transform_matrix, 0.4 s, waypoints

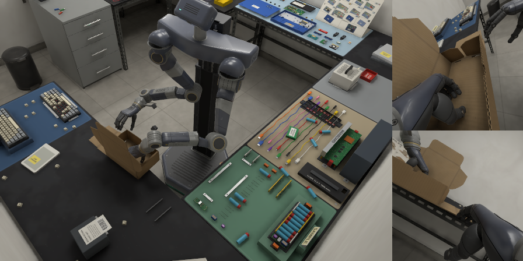R 356 -276 760, 67 11 -73, 74 -12 66, 83, tips 15 -2 125, 21 96 126, 4 96 126, -12 97 122, -28 97 106. L 514 -52 798, -1 2 -100, -42 91 2, 27, tips 15 -25 124, 21 -68 125, 4 -68 125, -12 -68 121, -27 -70 109. Base. Camera 1137 667 2075, -57 -34 -75, -54 84 3
right matrix: 0.014 0.739 0.673 0.356 0.987 -0.118 0.108 -0.276 0.159 0.663 -0.731 0.760; gripper: 0.083; thumb: 0.015 -0.002 0.125; index: 0.021 0.096 0.126; middle: 0.004 0.096 0.126; ring: -0.012 0.097 0.122; little: -0.028 0.097 0.106
left matrix: -0.907 -0.421 -0.013 0.514 -0.422 0.907 0.016 -0.052 0.005 0.020 -1.000 0.798; gripper: 0.027; thumb: 0.015 -0.025 0.124; index: 0.021 -0.068 0.125; middle: 0.004 -0.068 0.125; ring: -0.012 -0.068 0.121; little: -0.027 -0.070 0.109
base: 0.000 0.000 0.000

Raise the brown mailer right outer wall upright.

right matrix: 0.033 0.618 0.785 0.375 0.981 -0.171 0.094 -0.267 0.193 0.767 -0.612 0.719; thumb: 0.015 -0.002 0.124; middle: 0.004 0.097 0.126; ring: -0.012 0.096 0.122
left matrix: -0.910 -0.414 -0.029 0.511 -0.415 0.909 0.050 -0.048 0.005 0.057 -0.998 0.783; gripper: 0.029; index: 0.021 -0.071 0.127; middle: 0.004 -0.068 0.126; little: -0.027 -0.069 0.109
